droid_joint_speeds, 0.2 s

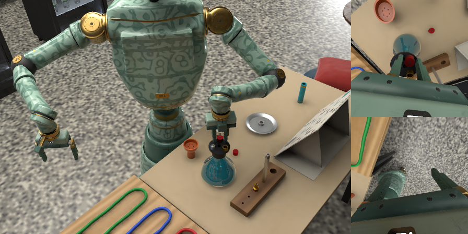R joints 51 68 -59 105 104 -101 64, 415 -390 213, 0 0 -100, 0 -100 0, 110. L joints 32 46 -45 125 102 -133 -69, 343 224 197, -1 0 -100, -7 100 0, 34. Torso joints 388. Base. Camera 1341 94 1213, -75 -3 -67, 1 100 -6

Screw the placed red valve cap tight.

[0.01, 0.01, 0.00, 0.02, 0.02, -0.02, 0.02, 0.00, 0.09, 0.06, -0.10, 0.01, 0.00, 0.12, 1.91, 0.69, -0.006, 0.000, 0.000, 0.00]
